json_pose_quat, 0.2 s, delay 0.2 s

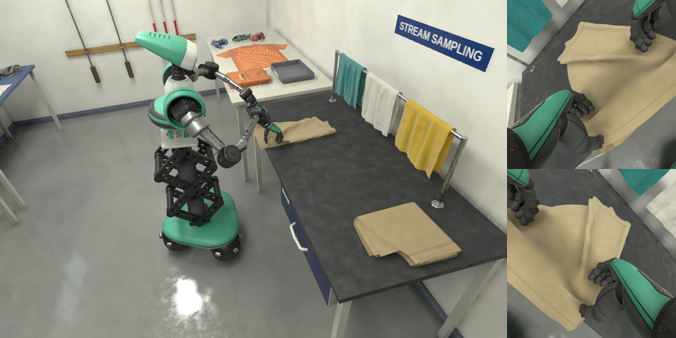R 488 -89 823, -14 -2 -99, 98 14 -14, 50, tips 15 14 124, 22 78 125, 3 79 125, -12 80 121, -27 82 110. L 477 118 824, -13 3 -99, -97 20 14, 50, tips 15 -14 124, 21 -79 125, 4 -80 125, -12 -80 121, -27 -82 109. Base. Camera 87 -1561 1830, 15 77 -62, 97 -24 -7
{"right": {"position": [0.488, -0.089, 0.823], "rotation": [0.044, -0.655, -0.753, 0.054], "gripper": 0.050, "thumb": [0.015, 0.014, 0.124], "index": [0.022, 0.078, 0.125], "middle": [0.003, 0.079, 0.125], "ring": [-0.012, 0.080, 0.121], "little": [-0.027, 0.082, 0.110]}, "left": {"position": [0.477, 0.118, 0.824], "rotation": [0.044, 0.631, -0.773, -0.053], "gripper": 0.050, "thumb": [0.015, -0.014, 0.124], "index": [0.021, -0.079, 0.125], "middle": [0.004, -0.080, 0.125], "ring": [-0.012, -0.080, 0.121], "little": [-0.027, -0.082, 0.109]}, "base": [0.000, 0.000, 0.000]}

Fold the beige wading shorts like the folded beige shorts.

{"right": {"position": [0.475, -0.089, 0.822], "rotation": [0.045, -0.655, -0.753, 0.055], "index": [0.021, 0.078, 0.125], "middle": [0.004, 0.079, 0.125], "ring": [-0.013, 0.079, 0.122], "little": [-0.028, 0.082, 0.110]}, "left": {"position": [0.460, 0.118, 0.823], "rotation": [0.045, 0.631, -0.773, -0.054], "index": [0.021, -0.078, 0.125], "middle": [0.004, -0.079, 0.125], "little": [-0.027, -0.081, 0.110]}}
